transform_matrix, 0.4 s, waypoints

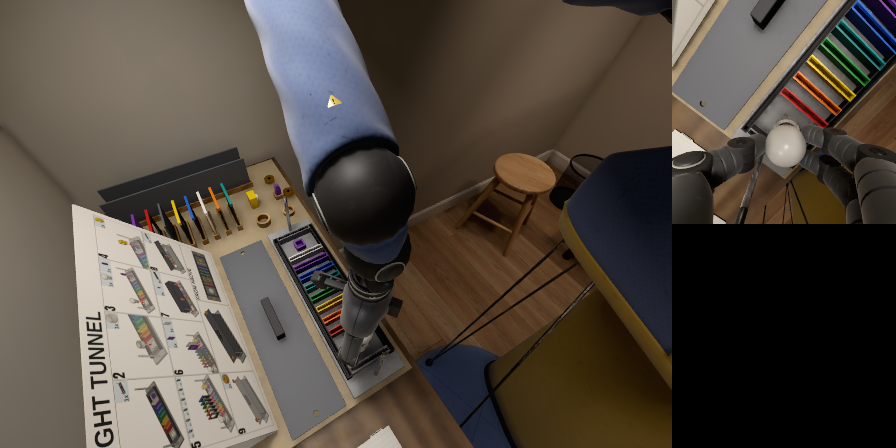R 476 -98 105, 0 1 -100, -52 -86 -1, 34, tips 0 -29 176, 15 28 178, -15 27 178. Base. Camera 549 94 663, -9 -62 -78, -99 13 1
matrix: 0.856 -0.517 0.003 0.476 -0.517 -0.856 0.006 -0.098 -0.001 -0.007 -1.000 0.105; gripper: 0.034; thumb: 0.000 -0.029 0.176; index: 0.015 0.028 0.178; middle: -0.015 0.027 0.178
base: 0.000 0.000 0.000

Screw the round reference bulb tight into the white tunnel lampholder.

matrix: 0.261 -0.965 0.005 0.477 -0.965 -0.261 0.004 -0.100 -0.002 -0.006 -1.000 0.105; gripper: 0.020; thumb: 0.000 -0.019 0.173; index: 0.015 0.019 0.176; middle: -0.015 0.018 0.176
base: -0.001 0.000 0.000
